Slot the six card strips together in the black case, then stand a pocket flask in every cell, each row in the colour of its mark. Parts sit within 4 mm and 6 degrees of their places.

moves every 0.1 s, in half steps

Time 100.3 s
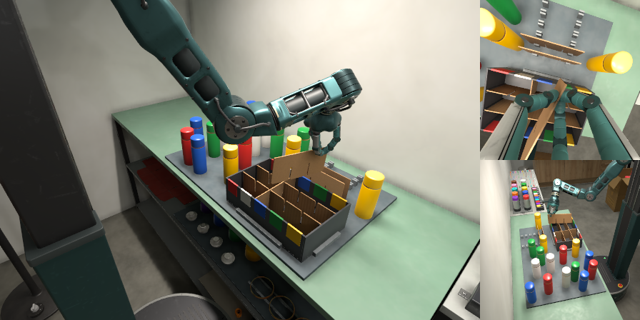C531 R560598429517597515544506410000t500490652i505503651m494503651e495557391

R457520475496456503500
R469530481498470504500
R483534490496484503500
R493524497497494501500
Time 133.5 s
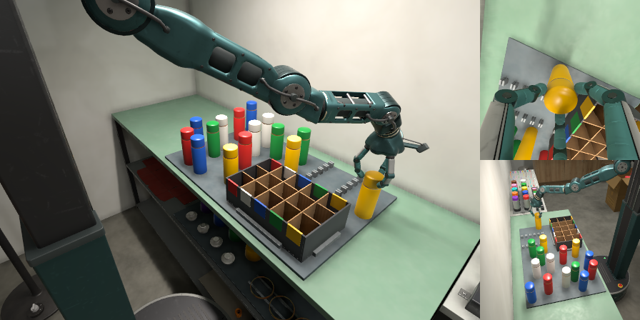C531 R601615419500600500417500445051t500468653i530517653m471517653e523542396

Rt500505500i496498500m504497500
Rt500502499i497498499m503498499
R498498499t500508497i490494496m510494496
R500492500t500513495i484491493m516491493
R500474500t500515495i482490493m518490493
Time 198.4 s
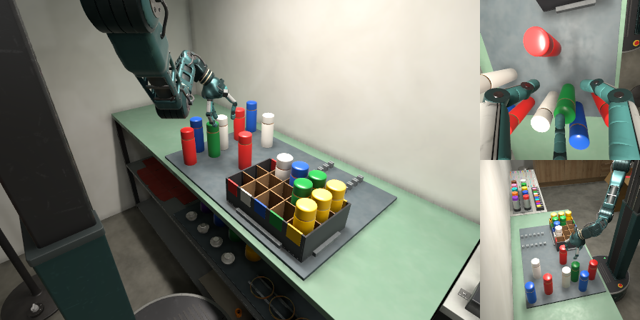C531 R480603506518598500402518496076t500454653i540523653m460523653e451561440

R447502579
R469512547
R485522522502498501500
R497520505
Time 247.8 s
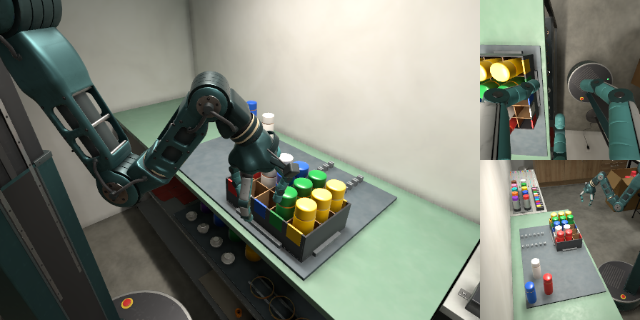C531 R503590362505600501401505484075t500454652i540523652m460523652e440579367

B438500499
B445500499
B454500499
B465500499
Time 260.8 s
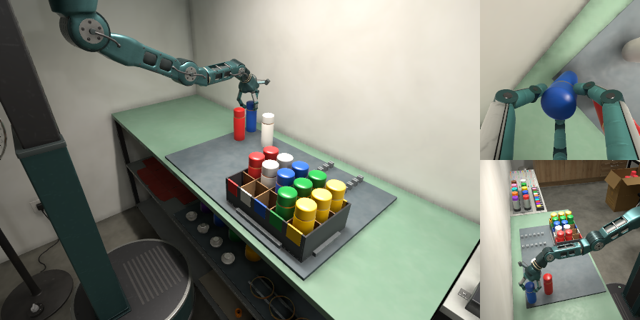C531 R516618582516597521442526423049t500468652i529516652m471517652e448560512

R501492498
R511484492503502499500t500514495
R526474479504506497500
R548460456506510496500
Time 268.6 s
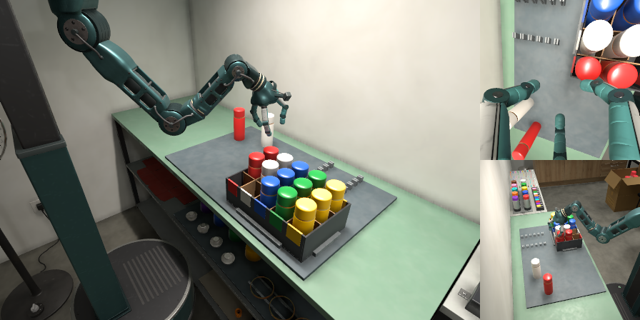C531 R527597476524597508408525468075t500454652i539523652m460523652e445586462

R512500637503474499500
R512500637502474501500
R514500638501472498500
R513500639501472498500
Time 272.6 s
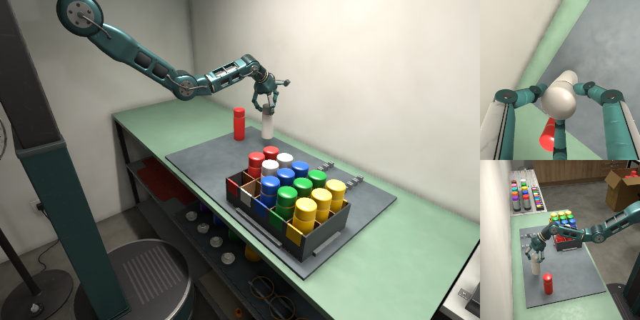C531 R533605539519597518430526434049t500468652i529517652m472516652e450566489

R500456500e500458500
R500458500e500458500
R500460500e500458500
R498458499e500458500
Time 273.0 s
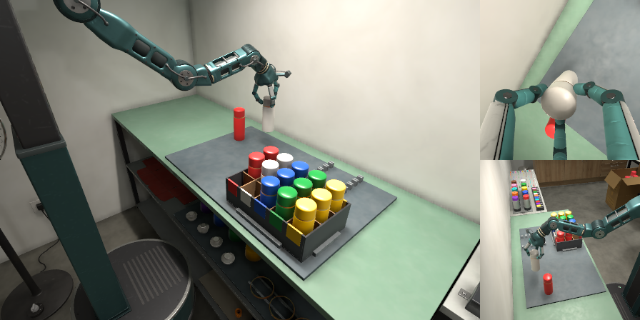C531 R533596539519597518430526434049t500468652i529517652m472516652e450557489

R498456499e498458499
R500456500e500456500
R500462500e500458500
R500474500e498462499
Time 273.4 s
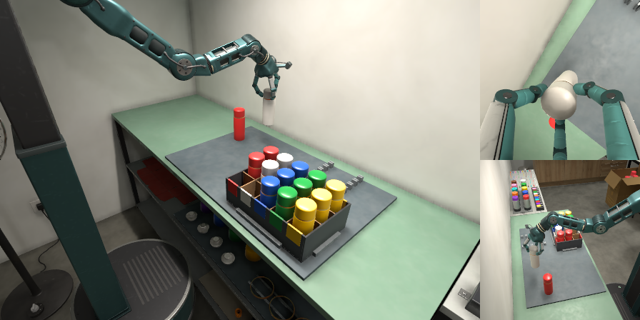C531 R533588539519597518430526434049t500468652i529517652m472516652e450548489

R498488499
hold
hold
hold
hold
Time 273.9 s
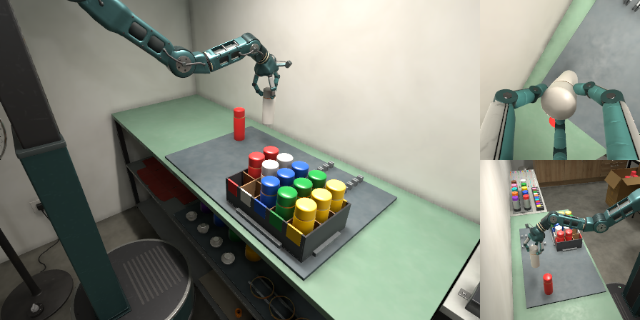C531 R533588539519597518430526434049t500468652i529517652m472516652e450546489

R496492480500504500500i483489493
R492488456500510500500
R485484424500516500500
R480480399500522500500i483489493
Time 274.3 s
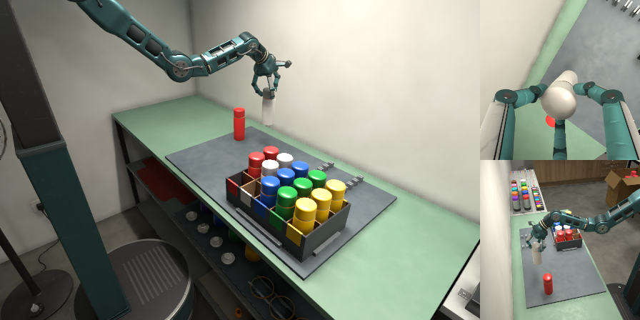C531 R531586531520597517426526438049t500468652i529517652m472516652e447550485

R476476380500526500500i483489493
R475474372499528502500i483488493
R476474371499528502500i483488493
R476474371499528502500i483488493
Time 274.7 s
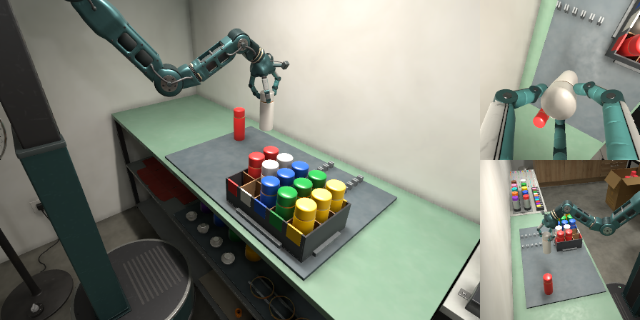C531 R526581506523596513415526454049t500468652i529517652m472516652e441558475

R475474372499528502500i483488493
R476474371499528502500i483488493
R476474371497528501500i483488493
R476474371497528501500i483488493
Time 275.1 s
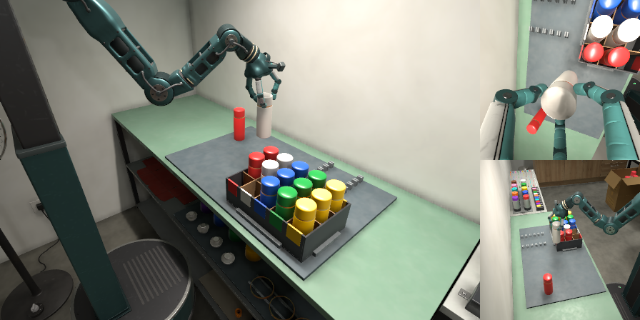C531 R521576479525597508408526471049t500468652i529516652m472516652e436562465

R476474371499528502500i483488493
R477474372499528502500i483488493
R477474372499530502500i483488493
R476474373499528502500i483488493
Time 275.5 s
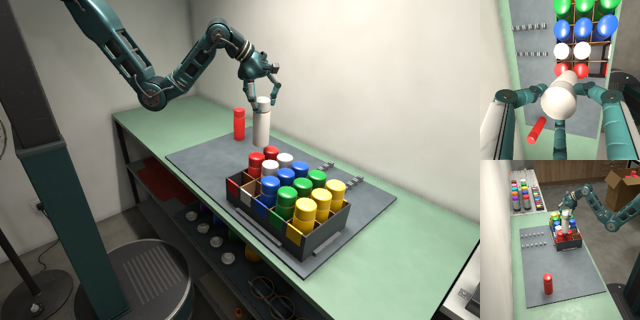C531 R516571453525597503404525490049t500468652i529516652m472516652e435563456

R476476375499528502500i483488493
R477484378497526501500i483488493
R481514400497522501500i483488493
R485548429499516502500i483488493
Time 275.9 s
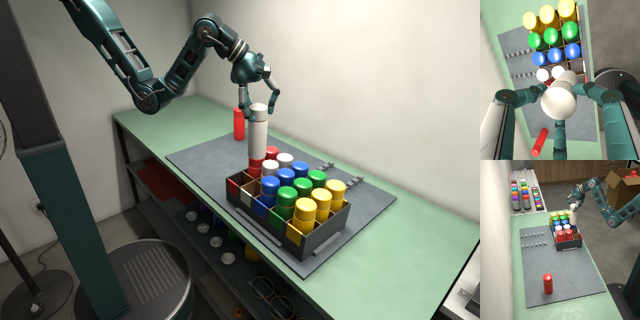C531 R512569429525597498403525507049t500468652i529516652m472516652e435562447

R491584463500510500500i483488493
R497602488i483488493
R500590500i483488493
R499560502i483488493
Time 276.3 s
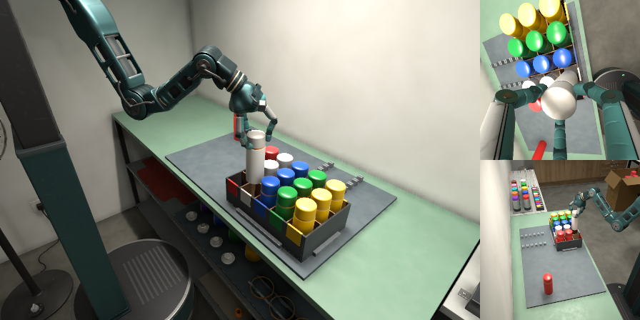C531 R511587424524597498404524512049t500468652i529516652m472516652e426567448

R499528502i483488493
R499510502i483488493
Ri483488493
Ri483488493
Ri483488493
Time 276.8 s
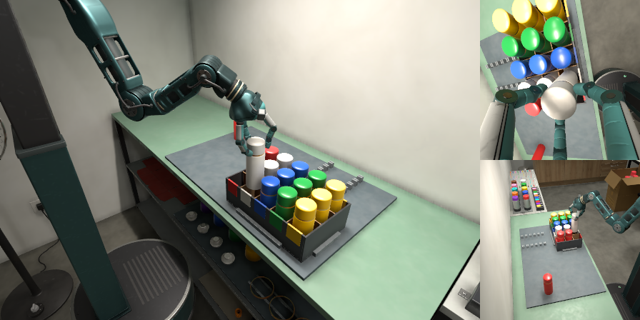C531 R511591424525597497404525512049t500468652i529516652m472516652e424567449

Ri483488493
Ri483488493
Ri483488493
R500502500i483488493
R499518497i483488493
R499542497i483488493
R499572497i483488493
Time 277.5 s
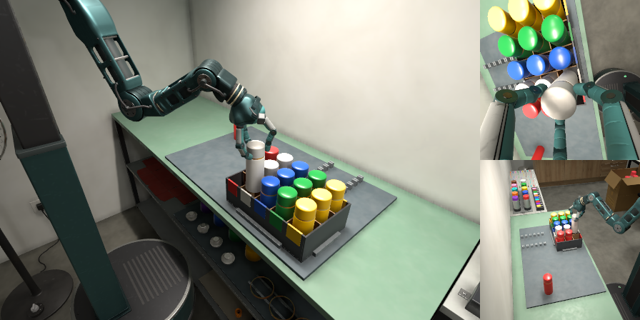C531 R511595423524597497404525512049t500468652i529516652m472516652e423568449

R500592500i483487493
R497592501i484487493
R500574500500500500500i484487493
R500550500i484487493
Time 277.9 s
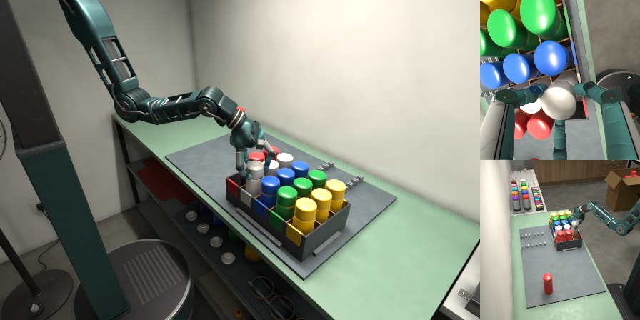C531 R511612423524597498404524512049t500468652i529516652m472516652e419569451

R500530500i484487493
Ri484487493
R500504500i484487493m516489493
Ri484487493m516489493
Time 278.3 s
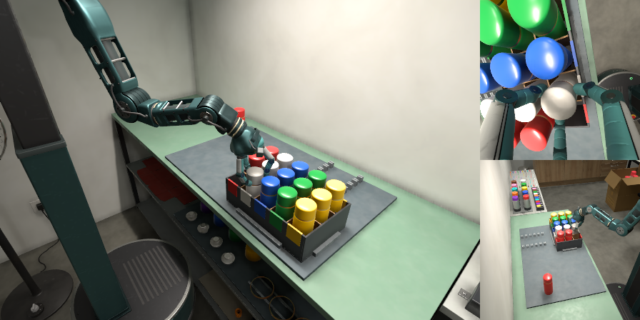C531 R511616423524597497404524512049t500468652i529516652m472516652e419570451

Ri484487493m516489494
Rt500511497i488490496m512492496
Rt500504499i496497499m504497499
Rt500499500i501500500m499500500
Rt500499500
Rt500498500i501501500m499501500
Rt500498500i502501500m498501500
Rt500494500i505503500m495503500
R500498500t500489500i509505500m491505500
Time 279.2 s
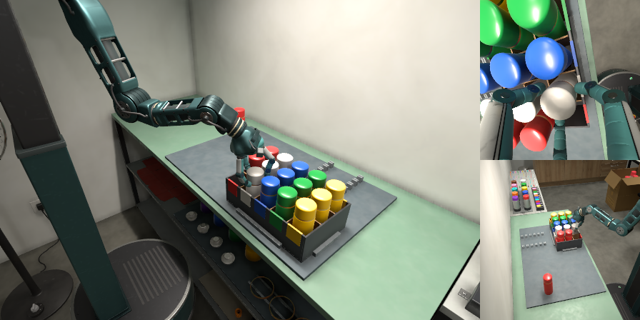C531 R511617423524597497404524512057t500463652i532518652m468518652e419570451

R500494500
R499478502
R500456504
R499428520500496500500
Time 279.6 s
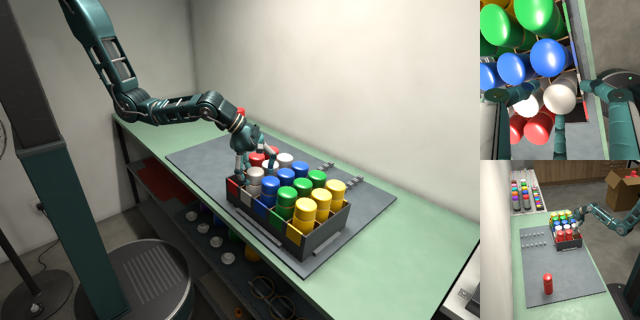C531 R511612424524597497404524512074t500454652i539523652m461523652e419570451

R496412540501490498500i501501500
R493424574501482498500
R491450607501476498500
R490476626501472498500
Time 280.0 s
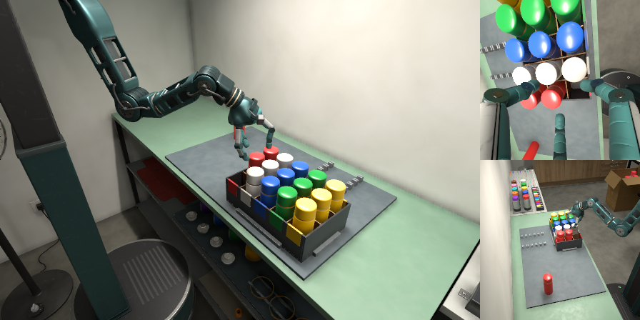C531 R510597437526597500403526501075t500454652i540523652m461523652e418570454

R490492633503470499500
R488500632503470499500
R489502630504470497500
R490502631502470496500
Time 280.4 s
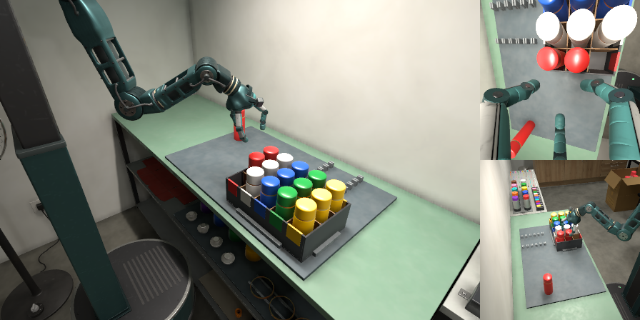C531 R507596465526596506406527481075t500454652i540523652m461523652e415571460

R490500631502470496500
R489500630502470496500
R489500630504470497500
R490500631503470499500
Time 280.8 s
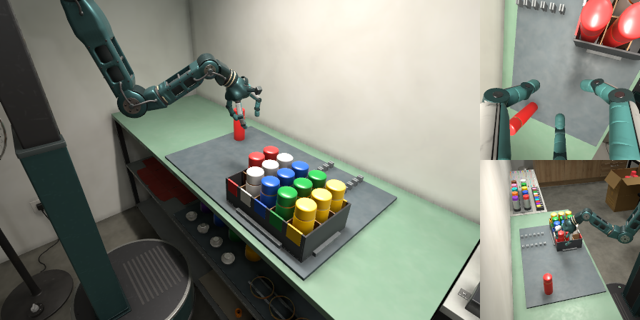C531 R505597492527596513412529462075t500454652i540523652m461523652e414571466

R490500631504470497500
R490500631502470496500
R490502633502470496500
R491498633504470497500
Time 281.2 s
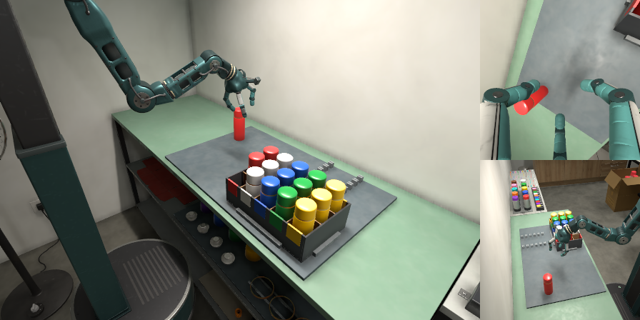C531 R503597519525595518423531444075t500454652i540523652m461523652e418569473

R490500633504470497500
R489500630502470496500
R490502626502470496500
R493512607503476499500
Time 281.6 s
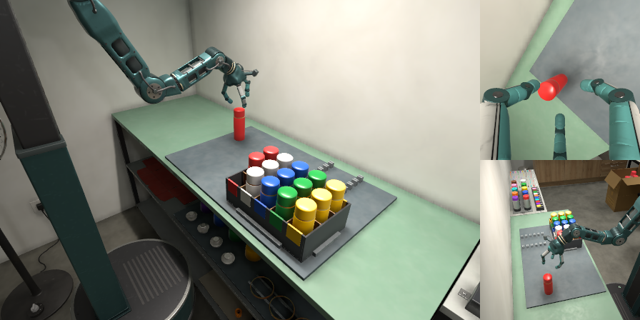C531 R501597546522594524437533430075t500454652i540523652m461523652e424565483

R493528583503482499500
R495540547503488499500
R498540517
R500526500
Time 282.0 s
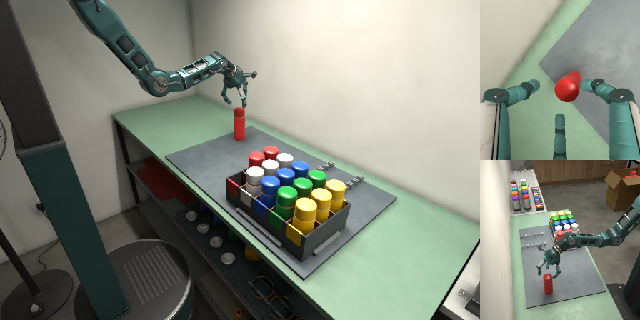C531 R500604558520594527444534424075t500454652i540523652m461523652e427562488

R501512498
hold
hold
hold
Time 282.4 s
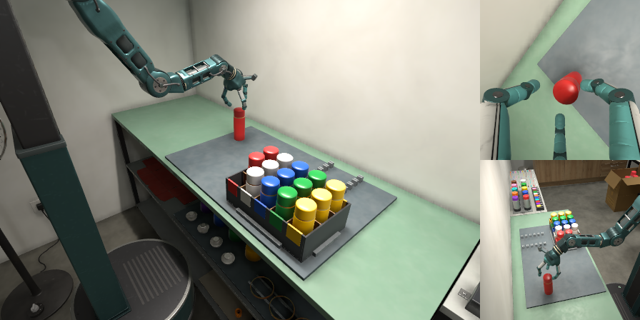C531 R500605557520594528444534425075t500454652i540523652m461523652e427563488

R498526499t500505500i496498500m504498500
R496552498
R496568498t500505500i496498500m504498500
R500558500t500505500i496498500m504498500
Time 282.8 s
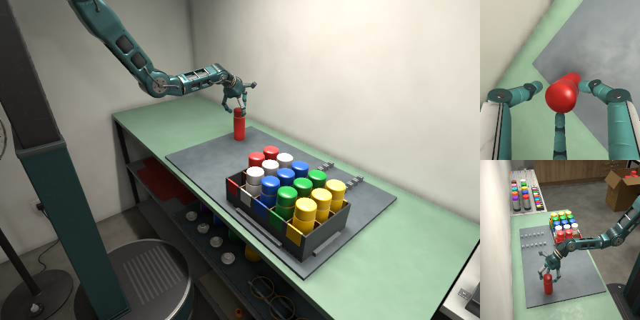C531 R500615557520594527444534425066t500459652i536521652m464521652e426563488

R500538500t500505500i496498500m504498500
Rt500505500i496498500m504498500
Rt500505500i496498500m504498500
Rt500505500i496498500m504498500
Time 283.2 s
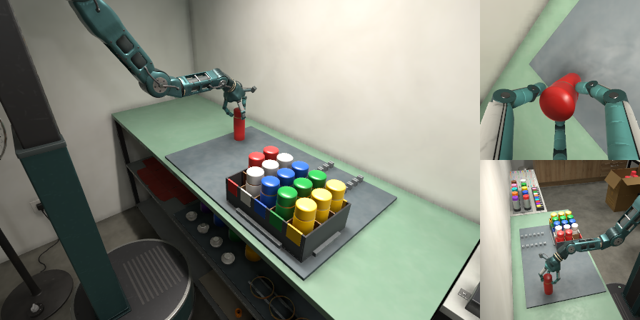C531 R500618557520594528444534425055t500465652i532518652m469518652e426563488

R501500498t500505500i496498500m504498500
Rt500501500i496498500m504498500
Rt500503499i496498499m504498499
Rt500509497i490494496m511494496
R500498500t500515495i483490493m517490493
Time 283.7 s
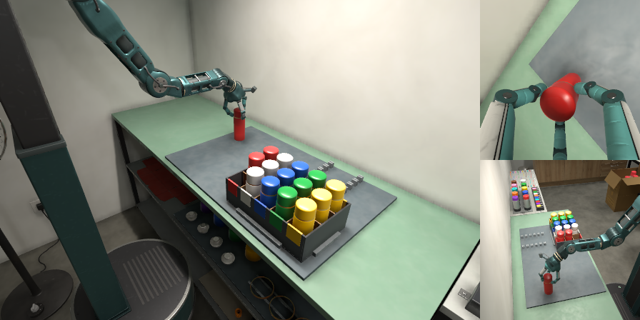C531 R500619557520594528444534425051t500467652i530517652m470517652e427563488

R500492500t500515495i482490493m518490493
R500474500
R500452491500502500500
R499430466500508500500
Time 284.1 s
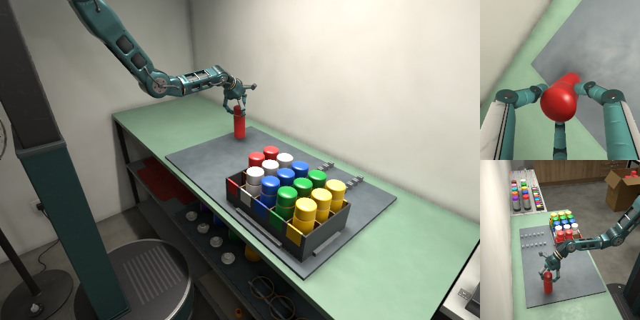C531 R500614557520594527444534425049t500469652i529517652m471517652e426563487

R500420436500514500500
R500428402500520500500
R500442380499524502500
R500454371499526502500
